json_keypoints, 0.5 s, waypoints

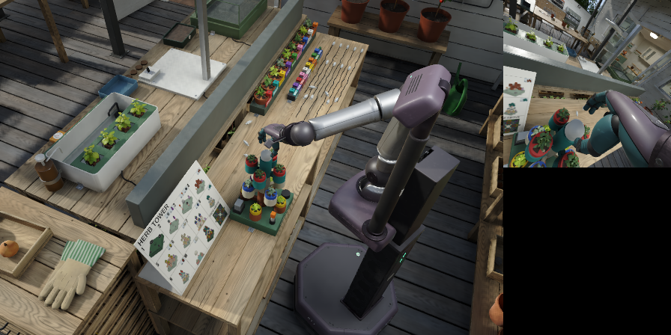R 379 280 390, 18 3 -98, 96 -20 17, 56, tips 15 11 124, 23 82 125, 7 83 126, -10 41 62, -22 40 57. Base. Camera -344 1018 1461, 48 -44 -75, -65 -76 3
{"arm": {"points": [357.4, 276.1, 508.4, 342.1, 287.7, 383.9, 415.7, 272.3, 396.8], "thumb": [14.7, 11.2, 124.1], "index": [23.5, 82.5, 125.2], "middle": [6.6, 82.6, 125.6], "ring": [-10.3, 41.2, 62.0], "little": [-22.0, 40.1, 57.4]}, "base": [0.0, 0.0, 0.000]}

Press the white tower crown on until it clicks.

{"arm": {"points": [349.9, 273.5, 512.6, 342.9, 288.5, 387.8, 414.8, 269.5, 404.8], "thumb": [14.6, 11.4, 124.1], "index": [23.4, 82.7, 125.2], "middle": [6.6, 82.5, 125.6], "ring": [-10.3, 41.0, 65.9], "little": [-21.7, 39.6, 58.5]}, "base": [0.2, -0.2, 0.000]}
